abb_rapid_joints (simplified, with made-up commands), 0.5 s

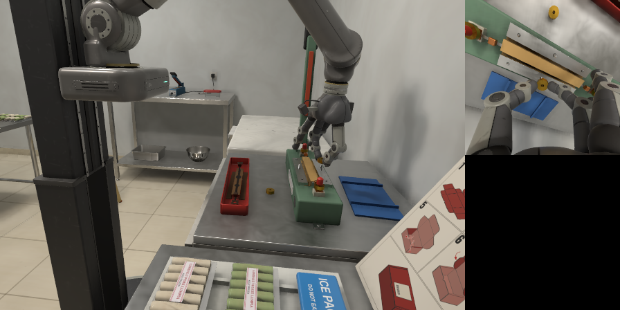R joints 2 48 2 92 -9 49 -132, 649 6 115, -3 7 -100, -42 91 7, 19, tips 0 -22 176, 30 99 175, 0 20 178, -30 107 171. Torso joints 944. Base. Camera 471 -794 366, -10 94 -32, 99 11 3
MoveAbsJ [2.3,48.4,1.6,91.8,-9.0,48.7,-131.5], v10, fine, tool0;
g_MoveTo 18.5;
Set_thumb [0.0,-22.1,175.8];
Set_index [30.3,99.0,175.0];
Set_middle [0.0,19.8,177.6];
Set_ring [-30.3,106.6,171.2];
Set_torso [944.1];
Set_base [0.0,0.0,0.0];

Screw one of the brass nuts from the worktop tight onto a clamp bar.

MoveAbsJ [2.1,48.5,1.5,92.0,-8.9,48.0,-131.0], v10, fine, tool0;
g_MoveTo 3.8;
Set_thumb [0.0,-15.9,174.0];
Set_index [30.3,98.8,175.1];
Set_middle [0.0,11.5,174.6];
Set_ring [-30.3,108.0,170.6];
Set_base [-0.1,0.0,0.0];
